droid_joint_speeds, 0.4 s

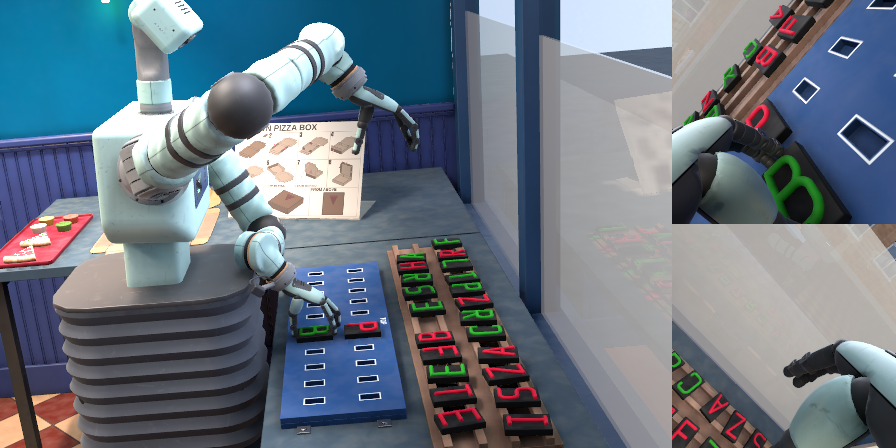R joints 107 76 -71 122 -126 100 -139, 440 -178 427, 0 0 -100, 100 0 0, 81, tips 13 -10 103, 18 89 104, 3 90 105. L joints 30 8 -76 111 37 -131 129, 280 -55 32, 1 0 -100, -100 1 -1, 67, tips 13 -1 105, 17 -81 106, 3 -82 105. Torso joints 307. Base. Camera 349 -1604 743, 0 95 -30, 100 -2 -8

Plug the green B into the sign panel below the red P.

[-0.01, 0.00, 0.00, -0.02, 0.00, -0.01, -0.01, 0.00, 0.000, 0.000, 0.000, 0.000, 0.000, 0.000, 0.000, 0.000, 0.000, 0.03, 0.02, -0.05, -0.09, -0.05, 0.14, -0.01, 0.35, 0.000, 0.000, 0.000, 0.000, 0.000, 0.000, 0.000, 0.000, 0.000, -0.001, 0.000, 0.000, 0.000]
